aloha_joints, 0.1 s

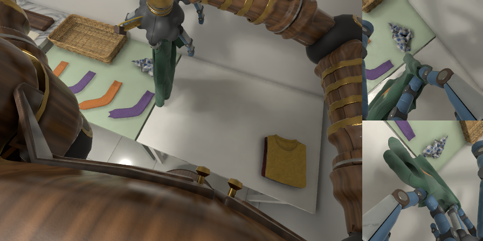R joints -2 83 -73 112 65 -99 102, 513 273 502, 34 28 -90, 93 3 36, 0, tips 0 -3 178, 116 0 177, 1 16 177, -115 0 177. L joints 53 110 -95 116 79 -83 -110, 709 302 481, 34 28 -90, 93 4 37, 0, tips 0 4 179, 116 0 177, -2 -14 178, -115 0 177. Torso joints 493. Base. Camera 94 26 914, 38 15 -91, 37 -93 0
[0.919, 1.913, -1.660, 2.018, 1.384, -1.446, -1.916, 0.00, 0.000, 0.004, 0.179, 0.116, 0.000, 0.177, -0.002, -0.014, 0.178, -0.115, 0.000, 0.177, -0.034, 1.454, -1.278, 1.951, 1.127, -1.730, 1.777, 0.00, 0.000, -0.003, 0.178, 0.116, 0.000, 0.177, 0.001, 0.016, 0.177, -0.115, 0.000, 0.177, 0.493, 0.000, 0.000, 0.000]

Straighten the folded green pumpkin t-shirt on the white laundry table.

[0.911, 1.920, -1.668, 2.021, 1.386, -1.450, -1.987, 0.00, 0.000, -0.020, 0.162, 0.117, 0.000, 0.177, 0.000, 0.019, 0.154, -0.116, 0.000, 0.177, -0.054, 1.437, -1.270, 1.941, 1.100, -1.721, 1.851, 0.00, 0.000, 0.020, 0.162, 0.116, 0.000, 0.177, 0.000, -0.016, 0.155, -0.116, 0.000, 0.177, 0.494, 0.000, 0.000, 0.000]
